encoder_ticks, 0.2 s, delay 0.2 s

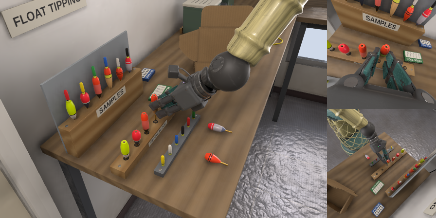R joints 143 18 18 117 -133 -34 126, 823 -208 891, 74 -10 -66, -13 -99 0, 19. Torso joints 489. Camera 603 321 1333, 29 -73 -62, -94 -35 -3
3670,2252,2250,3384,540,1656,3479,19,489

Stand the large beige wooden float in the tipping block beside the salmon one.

3651,2262,2257,3387,505,1639,3505,13,488
